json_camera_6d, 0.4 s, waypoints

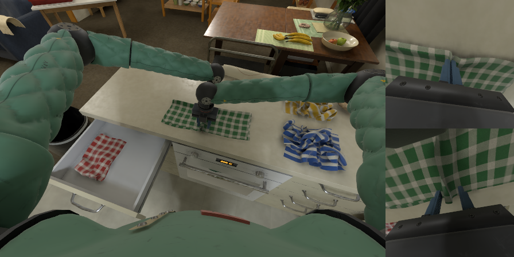R 55 -19 785, 0 57 82, 96 24 -16, 40. L 95 -118 853, 1 57 82, 96 23 -17, 2. Base. Head 0 55. Camera 1580, 0 -57 -82
{"right": {"position": [0.055, -0.019, 0.785], "rotation": [0.292, -0.788, 0.542, 0.957, 0.242, -0.163], "gripper": 0.040}, "left": {"position": [0.095, -0.118, 0.853], "rotation": [0.288, -0.787, 0.545, 0.958, 0.234, -0.169], "gripper": 0.002}, "base": [0.000, 0.000, 0.000], "head": [-0.002, 0.959]}

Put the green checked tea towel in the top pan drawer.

{"right": {"position": [0.054, -0.011, 0.796], "rotation": [0.291, -0.789, 0.542, 0.957, 0.242, -0.163], "gripper": 0.040}, "left": {"position": [0.095, -0.111, 0.861], "rotation": [0.288, -0.788, 0.545, 0.958, 0.233, -0.170], "gripper": 0.002}, "base": [0.000, 0.000, 0.000], "head": [-0.002, 0.959]}
